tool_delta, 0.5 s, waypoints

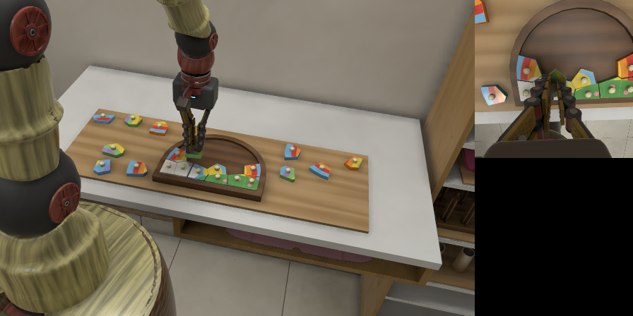R -64 694 824, -2 100 0, 98 2 -22, 8. Base. Camera 792, 4 67 75, 100 -5 0

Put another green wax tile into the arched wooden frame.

R514598514498500478492 B500500500
